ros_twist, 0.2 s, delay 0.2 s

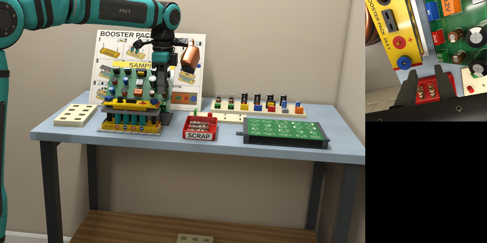R 600 -338 982, 0 0 -100, 100 -4 0, 30. Camera -696 -525 1312, 94 9 -32, 10 -99 3

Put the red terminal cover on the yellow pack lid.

twist: {linear: {x: 0.115, y: -0.195, z: -0.039}, angular: {x: 0.00, y: 0.00, z: 0.00}}
gripper: {position: 0.030}
